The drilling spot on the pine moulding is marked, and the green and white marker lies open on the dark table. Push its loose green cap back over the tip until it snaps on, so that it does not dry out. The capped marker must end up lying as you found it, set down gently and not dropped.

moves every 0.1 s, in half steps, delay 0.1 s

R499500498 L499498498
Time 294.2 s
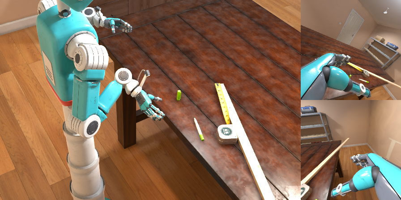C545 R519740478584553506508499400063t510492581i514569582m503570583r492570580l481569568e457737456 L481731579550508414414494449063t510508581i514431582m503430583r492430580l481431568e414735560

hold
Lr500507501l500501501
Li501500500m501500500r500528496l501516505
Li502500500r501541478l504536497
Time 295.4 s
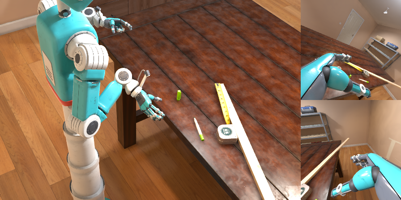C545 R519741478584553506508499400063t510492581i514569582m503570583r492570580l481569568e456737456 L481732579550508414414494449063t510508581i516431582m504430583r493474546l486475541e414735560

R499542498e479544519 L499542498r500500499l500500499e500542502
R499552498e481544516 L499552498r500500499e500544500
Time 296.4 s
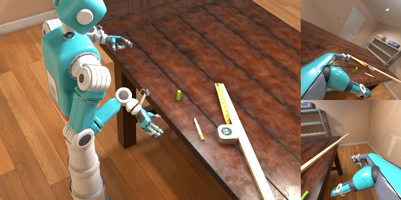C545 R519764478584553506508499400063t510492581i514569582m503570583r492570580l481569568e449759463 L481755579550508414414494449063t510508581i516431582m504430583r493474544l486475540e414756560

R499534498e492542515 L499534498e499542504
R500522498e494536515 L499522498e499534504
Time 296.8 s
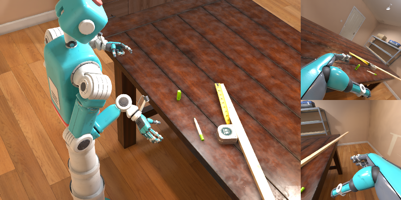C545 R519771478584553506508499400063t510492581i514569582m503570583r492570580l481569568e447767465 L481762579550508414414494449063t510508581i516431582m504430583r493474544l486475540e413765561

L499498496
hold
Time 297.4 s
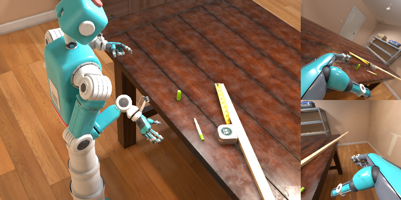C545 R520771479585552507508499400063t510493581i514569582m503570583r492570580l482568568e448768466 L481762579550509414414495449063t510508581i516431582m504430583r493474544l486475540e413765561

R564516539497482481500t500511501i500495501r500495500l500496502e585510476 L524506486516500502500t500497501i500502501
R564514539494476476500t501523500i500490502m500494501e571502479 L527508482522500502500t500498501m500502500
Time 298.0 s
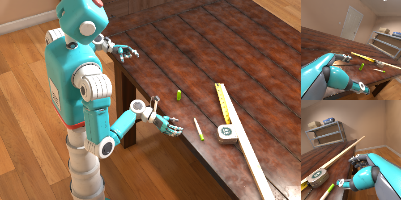C545 R538774490592532524529489405047t510505583i514561583m503562583r492561580l481563571e467770460 L490765575550527418414504449059t510502583i516435583m504433583r493474544l486474540e417766561

R527508517488472474500t500503500i500496500m500495500r500496500l500496501 L534510480526500503500t500484500i499507501m500510500r500500498l500500499
R523508514486472474500t499500500i500501500m500500499 L534510480526500503500t500496500i500502500m500503500r501500500l500501500
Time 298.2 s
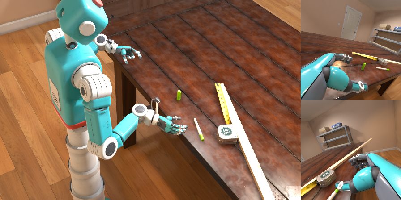C545 R541775493592524532537483409046t510503582i514559583m503559583r492559580l482560571e470769458 L493766573550535421414508449054t510500583i516436583m504436583r493474543l486474539e418766561

R520506511484474475500t500510499i500496500m500497499r500496500l500496501 L532508479524500502500t501486499i499507501m500507500r500500499l500500499
R518506511483474477500t500503500m500497500 L532508481524498502500t500508499i500496499m500499500r500500501l500500501
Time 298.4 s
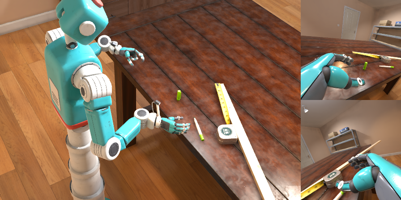C545 R544776495590517540544474414043t510505582i514558583m503557583r492557580l482558572e473768456 L497768571549543425414512450039t510490584i515441584m504441583r493474542l486474538e420766561

R516506510481476477500t500503500i500497500m500495501r500496500l500496500 L532510481526498503500t500495499i500503500m500507499r500500499l500499500
R514508510477476478500t500501500i500496500m500496500 L532510481526500503500t499509499i501500499m500499500r500500501l500500501
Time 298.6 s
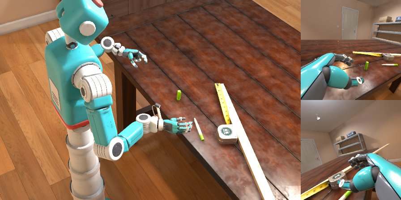C545 R546776496587513548549465420036t510510582i514556583m503555582r492555580l482556572e475767455 L501769570549550429414515451037t510488583i515441584m504443583r493474543l486474538e422767561

R514508510474478481500t500509499m500499500r500496500l500497500 L532510481526500503500t500505499i500500499m500499500
R513508507470478486500t502523494i500489498m500495498l500498500 L532510481526500503500i500500499
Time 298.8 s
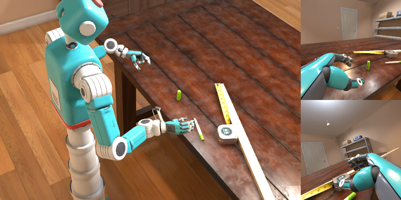C545 R548777497584510554552455428034t510509582i514554583m503553583r492553580l482553572e478766454 L504770568549557434414519453037t510490583i515442584m504445582r494474543l486474539e425767560

R513510507468480488500t500502500i500498500m500499500r500496500l500497500 L532510481525500500500t500496500i500498500m500503500
R510510509467482492500t500507499i500493499m500494500 L532510481525500500500t501481497i500505500m500510498r500500499l500500499
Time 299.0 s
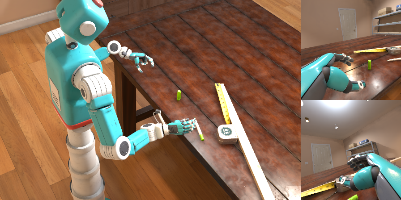C545 R549778498580511559555445437022t510519581i514549583m503551582r492551580l482552572e481765453 L508772566548563440414523455044t510495582i515441583m504442583r494474543l486474539e427767560

R510510509466486497500t499491502i500500501m500498501l500498500 L532510481526498503500t500497500i500504500m500503500r500499500l501500500
R510510509462488503500 L532510481526498503500i500503500r500500501
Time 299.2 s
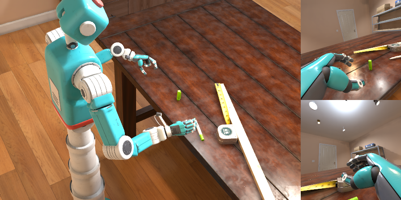C545 R551780499576516563557436448018t510520581i514547583m503549582r492549580l482550572e483764452 L511773564548569446414527457035t510489582i515442583m504447582r494474543l486474539e430767559

R508512508461488507500i500502500 L532510481524500502500t499506501i500504500m500499501r500500501l500500501
R508512510463490509500 L532510481524500502500
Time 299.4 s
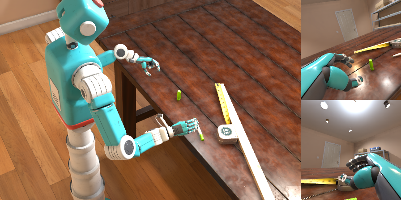C545 R552781500573525563559430460020t510517582i514547583m503548583r492548580l482550572e485763451 L515774562548574453414530459033t510488582i515445583m504447582r494473543l486474539e433768558

R506510508466492510500 L529510483524500502500e527494501
R502504507480496507500e490506506 L518506488516500502500m500501500e517494506
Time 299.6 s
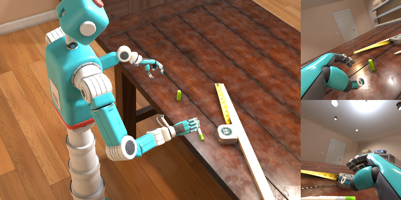C545 R553783501570536562563427472023t510515582i514547583m503548583r492548580l482549572e486762450 L519776561547578459413533462033t510490582i515447583m504448583r494474544l486474540e436767556

Re470522519
Re459530531
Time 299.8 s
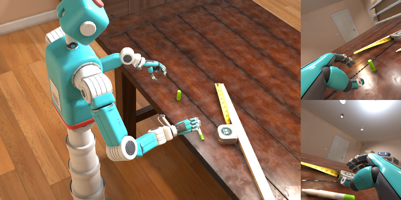C545 R554784502567544560565427479023t510515582i514547583m503548583r492548580l482549572e485762450 L521777559547581465413534464032t509490582i515448583m504448583r494474544l486474540e438767557

R496498499e462528536
Re468524537
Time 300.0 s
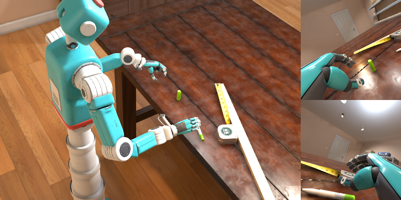C545 R554784502567544559566427479023t510515582i514547583m503548583r492548580l482549572e481765453 L521777559546581465413534464032t509490582i515448583m504448583r494474544l486474540e438767557

Re474518537
Re479514534
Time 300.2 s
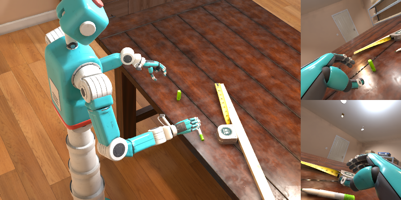C545 R554784502567544559566427479023t510515582i514547583m503548583r492548580l482549572e477767456 L521777559546581465413534464032t509490582i515448583m504448583r494474544l486474540e438767557

Re484512531
Re487510528
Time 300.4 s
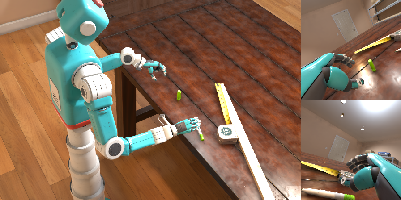C545 R554784502567544559566428479023t510515582i514547583m503548583r492548580l482549572e474769460 L521777559546581465413534464032t509490582i515448583m504449583r494474544l486474540e438767557

R498498500e490506524
Re492504523
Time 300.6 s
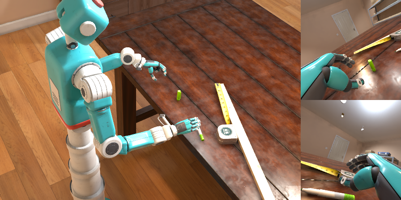C545 R554784502567544559566428479023t510515582i514547583m503548583r492548580l482549572e472770462 L521777559546581465413534464032t509490582i515448583m504449583r494474544l486474540e438767557

Re495504521
R498498500498500500500e495504519 L499500498t500499500i500501500
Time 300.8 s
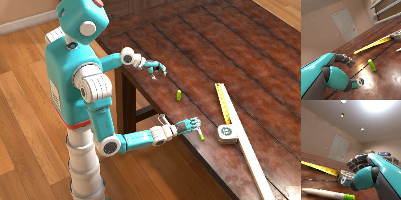C545 R554784502567544559566428479023t510515582i514547583m503548583r492548580l482549572e471770464 L521777559546581465413534464032t509490582i515448583m504449583r494474544l486474540e438767557

R501502502488498505500e501502511 L510504492508500500500m500501500e512498501
R504508507474496512500 L524508486518500501500e524494502
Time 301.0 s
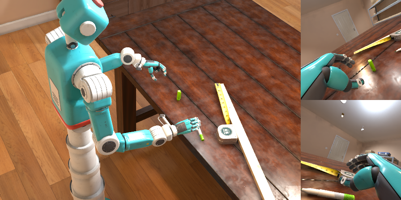C545 R554784502567544559566428479023t510515582i514547583m503548583r492548580l482549572e471771466 L521777559546581465413534464032t510490582i515448583m504449583r494474544l486474540e438767557

R508512508466496518500 L534510482524498502500t500499500e531490500
R510512509466496520500 L534510480526498503500e533490498
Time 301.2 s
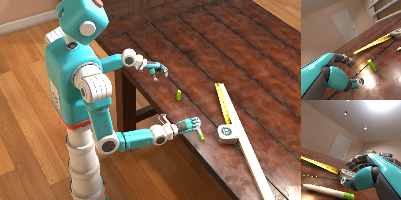C545 R554785503565552556569429486023t510515582i514547583m503548583r492548580l482549572e471771467 L524778558546583470413536466031t510490582i515449583m504449583r494474544l486474540e440766557

R508512508467498523500 L535512478526500503500e536488495
R508510510467498523500 L534512480524500502500e537488493
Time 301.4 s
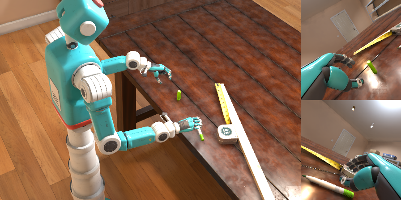C545 R556787503560563550574433496023t510515582i514547583m503548583r492548580l482549572e473770466 L528779556546586478413538469030t510489582i515449583m504449583r494474544l486474540e443765557

R508512510469498525500 L534512480525500500500e539488485
R508512510471500526500e536492503 L534512480526500503500
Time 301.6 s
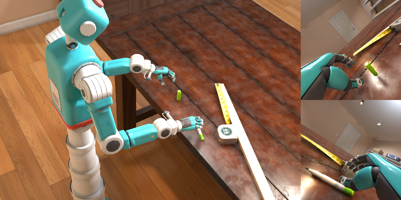C545 R557789504554573542580440503023t510515582i514547583m503548583r492548580l482549572e475770467 L532781554545588486412540473030t510489582i515449583m504449583r494474544l486474540e447764556

R508512508471500526500e540490506 L530510481524500502500
R510512509471500526500 L525508482520500501500
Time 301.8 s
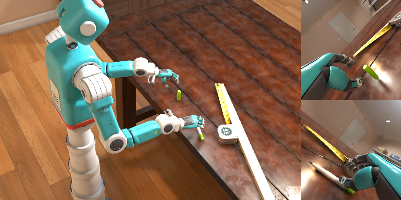C545 R558790505546582534585448510023t510515582i514547583m503548583r492548580l482549572e478769467 L536782553544590495412542477030t510489582i515449583m504449583r494474544l486474540e451763553

R506508508476500521500 L520506487516500500500e527488490
R502506507483500516500 L513504491510500501500e521488499
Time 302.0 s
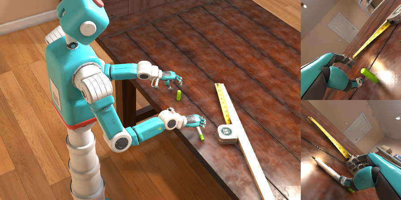C545 R559792505538589525589458515023t510515582i514547583m503548583r492548580l482549572e482768468 L539783551544590502412543480030t510489582i515449583m504449583r494474544l486474540e454762551

R501502504490500508500 L503502497506500501500e512492501
Le506494500
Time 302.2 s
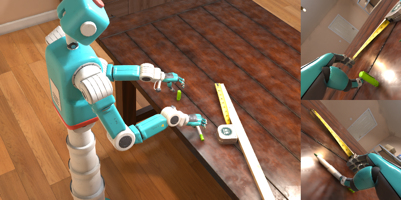C545 R559793506533593519592464517023t510515582i514547583m503548583r492548580l482549572e484768469 L541784550543590506412544482030t510489582i515449583m504449583r494474544l486474540e456761550

R496498501500500500500
hold
